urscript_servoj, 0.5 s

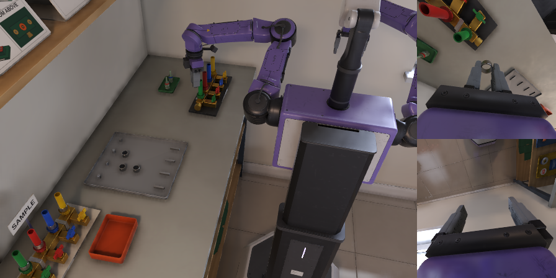R joints 136 10 54 68 106 107 -171, 544 -59 291, 0 0 -100, 0 100 0, 94. L joints 123 -13 -84 113 88 -96 56, 305 542 196, -1 1 -100, -85 -53 0, 25. Torso joints 737. Base. Camera -910 156 1046, 71 19 -68, 26 -97 -1
servoj([2.3650, 0.1754, 0.9476, 1.1939, 1.8483, 1.8710, -2.9891]) # right
rq_move(0) # right
servoj([2.1428, -0.2338, -1.4739, 1.9789, 1.5359, -1.6695, 0.9691]) # left
rq_move(186) # left
set_torso([0.737])
set_base([0.000, 0.000, 0.0000])

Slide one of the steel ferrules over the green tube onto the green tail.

servoj([2.3662, 0.1753, 0.9476, 1.1930, 1.8485, 1.8732, -2.9909]) # right
servoj([2.1331, -0.2095, -1.3789, 1.7429, 1.5563, -1.7058, 1.2056]) # left
rq_move(255) # left
set_base([0.000, 0.000, -0.0002])
